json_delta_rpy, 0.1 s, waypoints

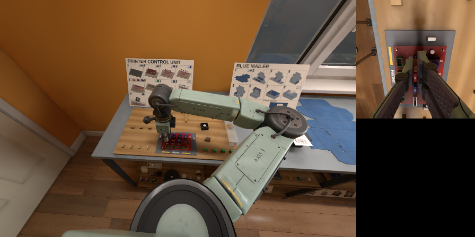R 553 86 68, 0 0 -100, 100 1 0, 4. Base. Head 4 48. Camera 235 5 568, 67 5 -74, 7 -100 0

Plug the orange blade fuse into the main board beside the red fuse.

{"arm": {"position": {"x": -0.2, "y": 0.0, "z": -14.6}, "rotation": {"roll": 0.1, "pitch": -0.1, "yaw": -0.5}, "grip": 0.00}, "base": {"forward": -0.2, "left": 0.0, "turn_left": 0.0}, "head": {"pan": 0.4, "tilt": 0.0}}
